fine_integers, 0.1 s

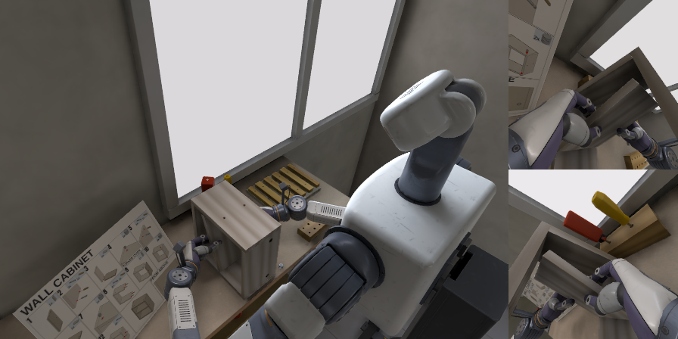R 516 24 126, -5 100 -3, 94 4 -34, 11, tips 16 34 124, 24 59 126, 7 60 126, -10 43 56, -22 42 51. L 518 117 126, -9 -98 -18, -95 3 32, 11, tips 15 -33 124, 24 -59 126, 6 -59 125, -10 -42 56, -22 -42 51. Base. Camera -71 545 1031, 54 -55 -64, -69 -73 4
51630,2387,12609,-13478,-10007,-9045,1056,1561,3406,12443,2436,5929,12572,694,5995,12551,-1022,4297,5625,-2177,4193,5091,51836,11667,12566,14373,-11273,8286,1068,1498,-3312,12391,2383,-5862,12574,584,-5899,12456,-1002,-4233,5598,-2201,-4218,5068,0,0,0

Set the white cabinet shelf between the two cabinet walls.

50504,2463,12603,-13112,-10722,-9642,0,1919,5701,11539,2188,4712,12144,606,5059,12162,-1055,4237,5591,-2137,4191,5084,50758,11642,12666,14058,-11895,9032,0,1719,-5309,11640,2176,-4728,12177,544,-5043,12061,-1050,-4182,5660,-2151,-4177,5093,2,16,3
